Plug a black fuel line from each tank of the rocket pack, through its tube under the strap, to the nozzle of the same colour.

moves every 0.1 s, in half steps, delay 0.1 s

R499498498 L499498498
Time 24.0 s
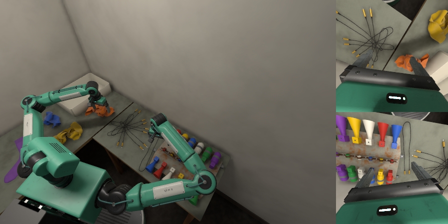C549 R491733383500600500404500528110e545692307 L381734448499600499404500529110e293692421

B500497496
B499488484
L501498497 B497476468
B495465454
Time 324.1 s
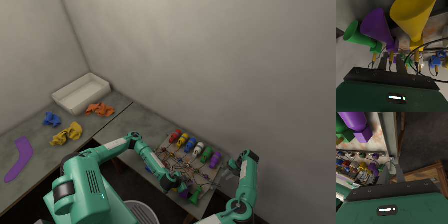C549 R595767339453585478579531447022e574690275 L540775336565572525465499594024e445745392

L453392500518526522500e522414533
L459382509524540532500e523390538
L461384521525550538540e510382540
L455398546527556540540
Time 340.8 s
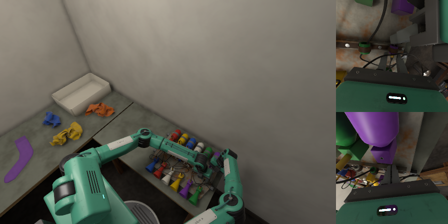C549 R573786351451585478578532447002e571699283 L567784343528595487578469446026e466724384

R506498513508504493500 L474428507554478462500e495430526
R511500519518508487500 L486438515560476459500
R515502521530512480500 L510460536561476458500
R517502520536516474500 L529492543548482467500
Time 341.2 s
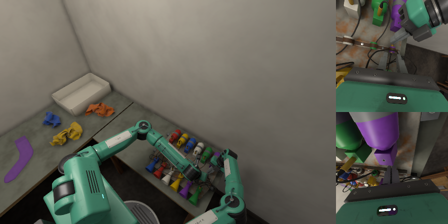C549 R575787354456589488578531446002e572698281 L564771346551581529579469446026e465710389

R514504520539516472500 L541528536526490482500
R512498521535512477500 L541550529
R511490522521508485500 L532552518
R508486516509504492500 L519536507499500498500
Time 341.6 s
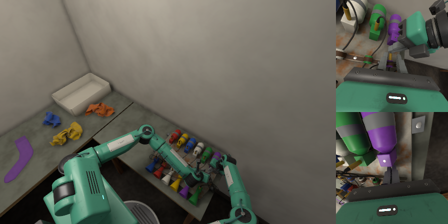C549 R579787359472595515579532447002e577693269 L572777353558568546579470446026e469712383

R500490507503502498500 L505516501
hold
R497496499
hold
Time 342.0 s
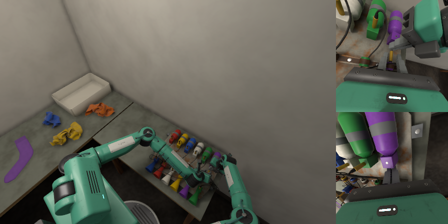C549 R579786360474595518578532446002e577691268 L574781353558568546578469446026e470716381

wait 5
R496498500
hold
hold
hold
L501504502497500502500
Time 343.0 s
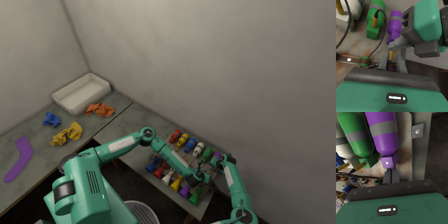C549 R579786360474595518578532446002e577692268 L574781353558568545578469446026e470716381

L503512505492500507500
L506514506491500508500
L504512507491500505500
L501506502495500503500
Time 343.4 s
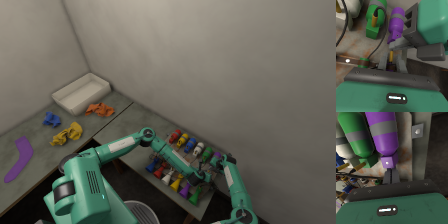C549 R579786360474595518578532446002e577692268 L575783354555572543580470448026e470717380

hold
L497498499
hold
L498498501500500500474
hold
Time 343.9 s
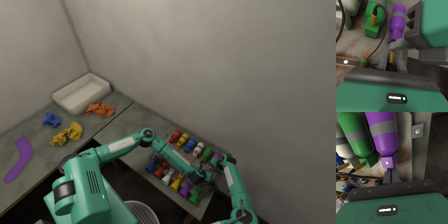C549 R579786360474595518578532446002e577692268 L575784355554573541580470448026e470717380

hold
hold
hold
hold
R497498499500500500520
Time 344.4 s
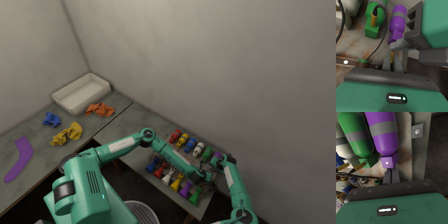C549 R579786360474595518578532446002e577691268 L576784355554574541580470449010e470717380

hold
hold
L496498500
R501480495498496501500
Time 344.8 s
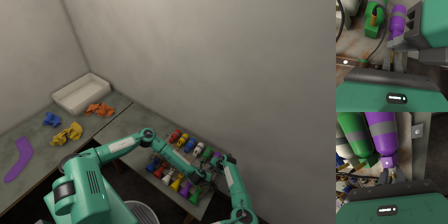C549 R579786360474595518578532446022e577692268 L576784355554573541580470448010e470717380

R511450487496492505500
R521432476494484509500e500482500 L500494504501500497500
R529434464488476512500 L508488514504500495500
R538448454486470515500 L511478519512500493500
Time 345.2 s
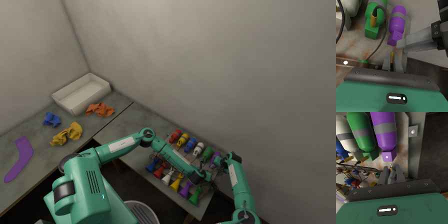C549 R583776357469594512581533452022e577689266 L576784355555573541580469448010e470717380

R545466447485468518500 L508466514520500486500
R549480442484468517500 L502462508507486477500
R550486439484470517500 L497464507476464468500
R551486437486472515500 L495470508450446460500
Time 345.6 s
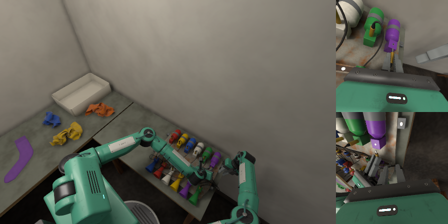C549 R594770346457590493586539467022e577690269 L578778358560563549579462452010e471716380

R554488435487474513500 L496476509438436456500e487546501
R556488438491480508500 L498478508436432452500e488548496
R550492447 L500480507436432452500e489548493
R536492462 L501480506437432454500
